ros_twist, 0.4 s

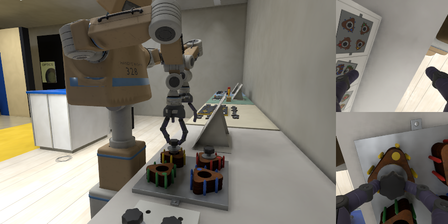R 295 -96 108, 0 0 -100, 98 -21 0, 33, tips 0 -24 145, 0 25 146. L 277 185 135, 0 0 -100, -92 -40 0, 102, tips 0 60 146, 0 -59 147. Base. Camera 484 -810 352, -28 94 -17, 96 29 0

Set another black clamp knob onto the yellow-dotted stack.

right_twist: {linear: {x: -0.001, y: -0.001, z: -0.005}, angular: {x: 0.00, y: 0.00, z: 0.28}}
right_gripper: {position: 0.018}
right_thumb: {thumb_x: 0.000, thumb_y: 0.000, thumb_z: 0.000}
right_index: {index_x: 0.000, index_y: 0.000, index_z: 0.000}
left_twist: {linear: {x: 0.000, y: 0.000, z: 0.000}, angular: {x: 0.00, y: 0.00, z: 0.00}}
left_gripper: {position: 0.102}
left_thumb: {thumb_x: 0.000, thumb_y: 0.000, thumb_z: 0.000}
left_index: {index_x: 0.000, index_y: 0.000, index_z: 0.000}
cmd_vel: {linear: {x: 0.000, y: 0.000}, angular: {z: 0.000}}
